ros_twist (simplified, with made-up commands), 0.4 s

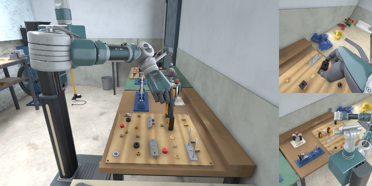R 578 -311 168, 32 11 -94, 33 -94 1, 9, tips 16 31 124, 16 64 125, 6 45 63, -10 42 56, -22 42 51. Base. Camera 498 -869 440, -6 92 -38, 100 7 1

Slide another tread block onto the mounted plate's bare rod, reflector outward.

twist: {linear: {x: -0.067, y: 0.223, z: 0.054}, angular: {x: -0.01, y: -0.01, z: 0.69}}
gripper: {position: 0.000}
thumb: {thumb_x: 0.000, thumb_y: 0.000, thumb_z: 0.000}
index: {index_x: 0.000, index_y: 0.000, index_z: 0.000}
middle: {middle_x: 0.000, middle_y: 0.000, middle_z: 0.000}
ring: {ring_x: 0.000, ring_y: 0.000, ring_z: 0.000}
little: {little_x: 0.000, little_y: 0.000, little_z: 0.000}
cmd_vel: {linear: {x: 0.000, y: 0.000}, angular: {z: 0.000}}
